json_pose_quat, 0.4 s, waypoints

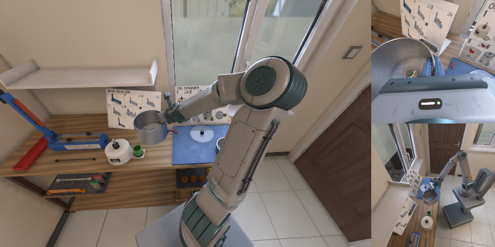R 572 -88 1100, 80 6 -60, 7 -100 0, 8. Base. Head -31 43. Camera -5 107 1587, 63 -38 -68, -51 -86 0
{"arm": {"position": [0.572, -0.088, 1.100], "rotation": [0.015, -0.894, -0.033, -0.446], "gripper": 0.008}, "base": [0.000, 0.000, 0.000], "head": [-0.538, 0.743]}

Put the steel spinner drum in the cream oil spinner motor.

{"arm": {"position": [0.648, 0.059, 1.100], "rotation": [0.019, -0.894, -0.033, -0.446], "gripper": 0.000}}
